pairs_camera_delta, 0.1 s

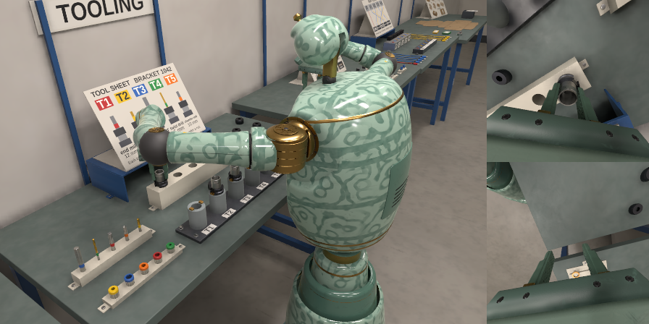R 286 -307 1643, 3 88 48, -78 -28 56, 54. L -284 46 1337, 4 87 49, -99 11 -12, 31. Base. Camera 1602, -4 -88 -48

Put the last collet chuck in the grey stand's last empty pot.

L: position x=-1 y=-23 z=-12 rotation rx=+0.0 ry=-0.1 rz=+0.1 grip=-31 | base forward=+0 left=+0 turn_left=+0.0
